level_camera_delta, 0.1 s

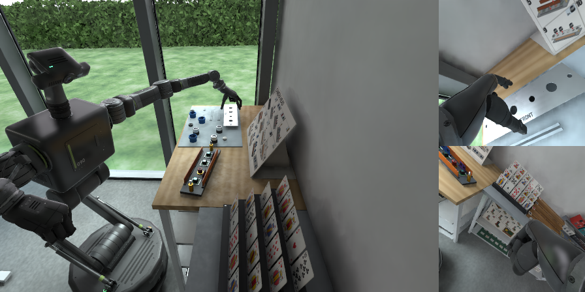R -401 487 352, 0 100 0, 100 0 0, 0, tips 21 44 80, 17 48 125, 6 43 74, -10 40 66, -22 39 59. L 56 584 1325, 0 100 0, -100 0 4, 96, tips 15 9 124, 24 -103 125, 6 -103 125, -10 -41 66, -21 -39 60. Base. Camera 654, -1 55 83, 100 3 0

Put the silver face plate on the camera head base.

R500500500500500500500t500500500i500500500m500500500r500500500l500500500 L500505500t500501499i500500500m500500500r500500499l499500500 B500500500
